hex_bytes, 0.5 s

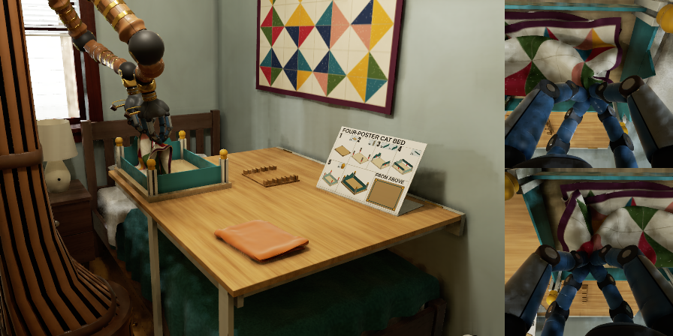R -386 424 1816, 18 98 11, 20 -15 97, 3, tips 0 -13 176, 14 0 175, 4 10 173, -8 -2 172. L -498 423 1997, 18 98 11, -97 15 21, 5, tips 0 14 175, 10 -4 172, -2 -11 174, -11 5 174. Base. Camera 645, 0 29 96, 100 -2 0

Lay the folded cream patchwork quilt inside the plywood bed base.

6DC90A9B478677B7FBFFF8008008008008008008008008008008008006F46E29B48717757FFFFF800800800800800800800800800800800800800800800
